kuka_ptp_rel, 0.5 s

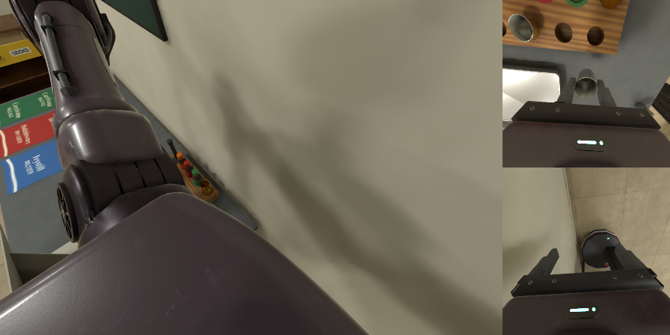R joints 41 131 -85 134 -45 -1 5, 155 -466 251, 0 0 -100, -100 0 0, 110. L joints -31 115 -65 111 7 0 101, 98 530 123, -1 -1 -100, 1 -100 1, 41. Torso joints 901. Base. Head 48 54. Camera 101 55 802, 40 43 -81, 74 -67 0

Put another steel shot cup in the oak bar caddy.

L: PTP_REL {A1 1.29, A2 -2.00, A3 10.24, A4 -10.32, A5 -11.28, A6 8.78, A7 1.84}
L: GRIP(36.0)
